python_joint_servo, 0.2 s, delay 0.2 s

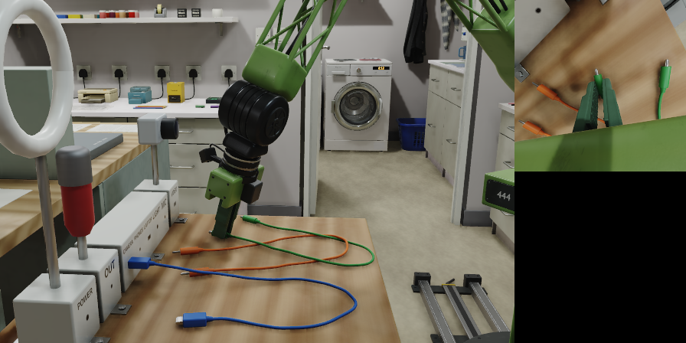R joints 3 43 105 -34 25 82, 884 -106 2, 16 -24 -96, -82 -57 0, 10. Torso joints 550. Camera 1234 729 369, -44 -86 -26, -89 45 -1
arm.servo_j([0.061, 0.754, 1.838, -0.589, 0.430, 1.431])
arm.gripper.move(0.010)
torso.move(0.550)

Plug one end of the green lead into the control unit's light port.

arm.servo_j([0.061, 0.744, 1.804, -0.523, 0.435, 1.257])
arm.gripper.move(0.000)
